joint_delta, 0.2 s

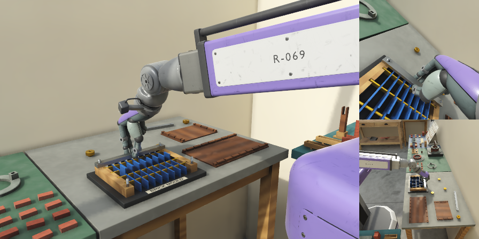R joints -16 79 38 -5 -42 7, 647 169 42, 0 -2 -100, 98 19 0, 11, tips 15 34 121, 24 60 122, 6 60 122, -8 29 64, -17 31 56. Torso joints 697. Base. Camera -57 438 337, 83 -49 -27, -51 -86 -1

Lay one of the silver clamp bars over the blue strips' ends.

R500500500500500500499t500500500i500501500m500501500l500500501 B500500500
